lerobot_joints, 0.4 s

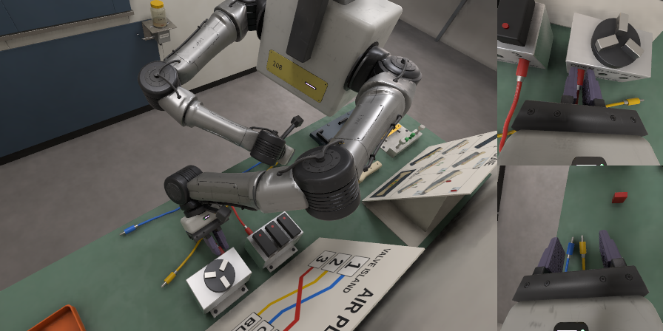R joints 75 1 -101 109 -64 78 -86, 198 82 66, -69 -11 -72, -16 99 0, 59. L joints 93 11 -124 86 -105 105 157, 546 165 56, 11 78 -62, 99 -14 0, 13. Torso joints 329. Base. Camera 722 325 714, -50 -34 -80, -67 73 11
{"right_j1.pos": 74.6, "right_j2.pos": 1.4, "right_j3.pos": -101.1, "right_j4.pos": 109.1, "right_j5.pos": -64.1, "right_j6.pos": 78.5, "right_j7.pos": -86.3, "right_grip.pos": 62, "left_j1.pos": 92.7, "left_j2.pos": 11.4, "left_j3.pos": -123.7, "left_j4.pos": 85.9, "left_j5.pos": -105.0, "left_j6.pos": 105.1, "left_j7.pos": 157.4, "left_grip.pos": 14, "t1.pos": 328.7, "forward.pos": 0.0, "left.pos": 0.0, "turn_left.pos": 0.0}

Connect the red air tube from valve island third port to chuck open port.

{"right_j1.pos": 74.6, "right_j2.pos": 1.4, "right_j3.pos": -101.1, "right_j4.pos": 109.0, "right_j5.pos": -64.1, "right_j6.pos": 78.5, "right_j7.pos": -86.3, "right_grip.pos": 62, "left_j1.pos": 92.7, "left_j2.pos": 11.4, "left_j3.pos": -123.7, "left_j4.pos": 85.9, "left_j5.pos": -105.0, "left_j6.pos": 105.1, "left_j7.pos": 157.4, "left_grip.pos": 28, "t1.pos": 328.7, "forward.pos": 0.0, "left.pos": 0.0, "turn_left.pos": 0.0}
